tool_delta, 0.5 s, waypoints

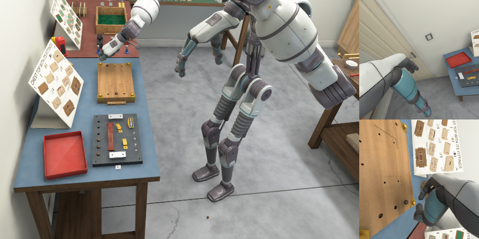R -348 1006 1739, -38 80 46, -70 8 -71, 4, tips 24 40 134, 27 74 135, 9 54 92. L 112 490 859, 0 100 0, 86 0 51, 119, tips 21 14 152, 30 -130 154, 6 -130 154. Base. Camera 1906, 6 64 77, 99 -10 0

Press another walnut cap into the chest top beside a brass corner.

R511500516497539507496t500507500i501492500m500500500 L500500499 B500500500
